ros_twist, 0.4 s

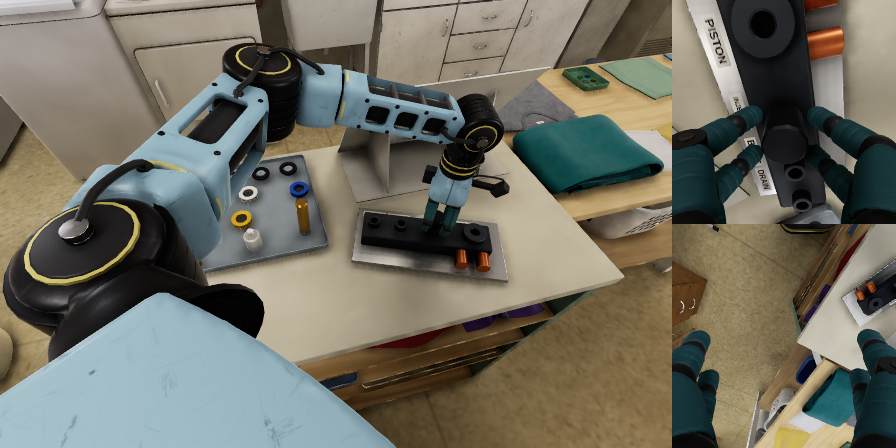R 541 -180 488, 0 0 -100, 0 100 0, 112, tips 19 -66 131, 19 66 131, -19 66 131, -19 -66 131. L 536 210 90, 0 0 -100, -90 -44 0, 35, tips 18 26 132, 19 -25 131, -19 -26 131, -19 26 132. Base. Head 46 52. Camera 107 54 598, 42 44 -79, 72 -69 0

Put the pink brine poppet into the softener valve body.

right_twist: {linear: {x: 0.000, y: 0.001, z: 0.000}, angular: {x: 0.00, y: 0.00, z: 0.00}}
right_gripper: {position: 0.112}
right_thumb: {thumb_x: 0.000, thumb_y: 0.000, thumb_z: 0.000}
right_index: {index_x: 0.000, index_y: 0.000, index_z: 0.000}
right_middle: {middle_x: 0.000, middle_y: 0.000, middle_z: 0.000}
right_ring: {ring_x: 0.000, ring_y: 0.000, ring_z: 0.000}
left_twist: {linear: {x: 0.000, y: 0.001, z: 0.033}, angular: {x: 0.00, y: 0.00, z: 0.00}}
left_gripper: {position: 0.032}
left_thumb: {thumb_x: 0.000, thumb_y: 0.000, thumb_z: 0.000}
left_index: {index_x: 0.000, index_y: 0.000, index_z: 0.000}
left_middle: {middle_x: 0.000, middle_y: 0.000, middle_z: 0.000}
left_ring: {ring_x: 0.000, ring_y: 0.000, ring_z: 0.000}
cmd_vel: {linear: {x: 0.000, y: 0.000}, angular: {z: 0.000}}
head: {pan: 0.00, tilt: 0.00}
